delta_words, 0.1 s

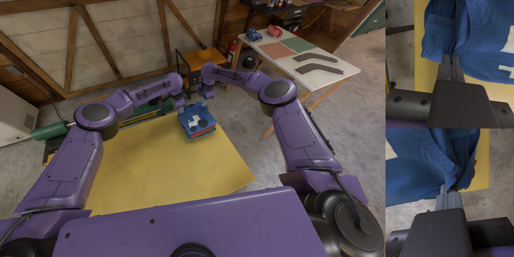R 67 581 542, -8 100 -4, -40 1 92, 3. L -68 585 492, 10 99 4, 41 0 -91, 3. Base. Head -8 58. Camera 681, 0 85 53, 100 0 0

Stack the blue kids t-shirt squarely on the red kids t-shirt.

R left 2 up 10 away 3 tipaway 0 open 2 L up 10 away 3 open 2
